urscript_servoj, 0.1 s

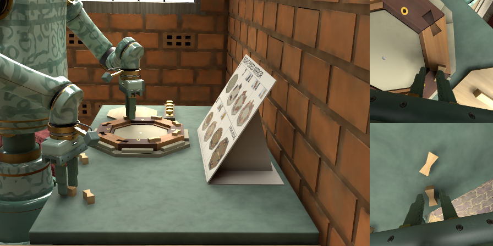R joints 67 77 -104 124 79 -72 -91, 292 -351 844, 0 0 -100, -23 -97 0, 31. L joints 33 33 -55 123 96 -138 -31, 327 142 878, 0 0 -100, -51 86 0, 23. Torso joints 376. Base. Camera 650 -1239 1284, -10 95 -29, 99 11 2
servoj([1.1732, 1.3526, -1.8095, 2.1679, 1.3783, -1.2503, -1.5918]) # right
rq_move(184) # right
servoj([0.5739, 0.5716, -0.9602, 2.1503, 1.6690, -2.4053, -0.5410]) # left
rq_move(203) # left
set_torso([0.376])
set_base([0.000, 0.000, 0.0000])

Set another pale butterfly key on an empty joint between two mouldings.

servoj([1.1716, 1.3531, -1.8101, 2.1687, 1.3760, -1.2491, -1.5911]) # right
rq_move(255) # right
servoj([0.5728, 0.5721, -0.9613, 2.1514, 1.6683, -2.4055, -0.5399]) # left
rq_move(170) # left
set_base([0.000, 0.000, -0.0001])
